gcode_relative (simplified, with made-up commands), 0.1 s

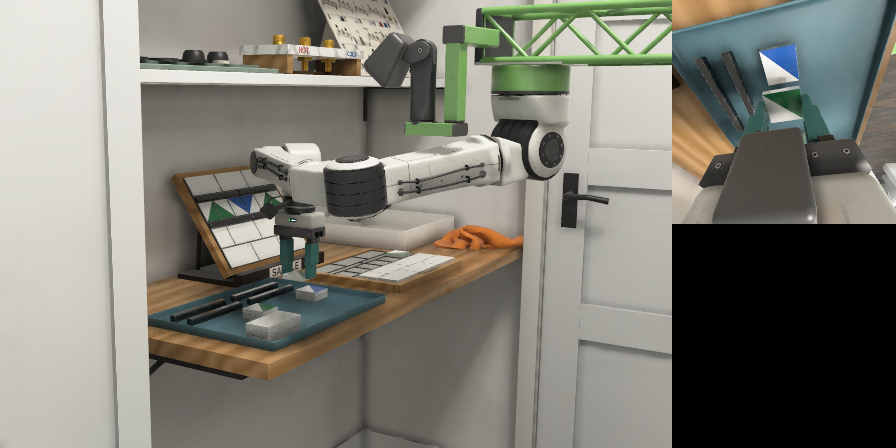R 755 143 71, 1 1 -100, -100 -7 -1, 48. Base. Camera -282 1457 438, 58 -80 -16, -81 -58 1

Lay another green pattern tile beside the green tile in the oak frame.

G91 G1 X3.0 Y-23.8 Z1.0 A0.1 B-0.1 C0.0 S38.2
